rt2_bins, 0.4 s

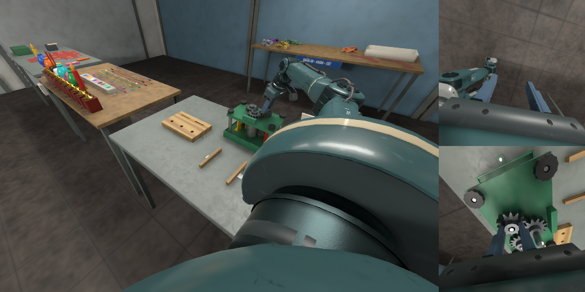R 352 -766 987, 28 -4 -96, 15 99 1, 29. L 299 381 1149, 0 1 -100, 100 2 0, 60. Base. Head -52 41. Camera 82 -66 1381, 47 -59 -66, -78 -62 0

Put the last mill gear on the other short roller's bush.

0 128 128 127 128 128 128 196 128 128 128 128 128 128 115 128 128 128 128 128
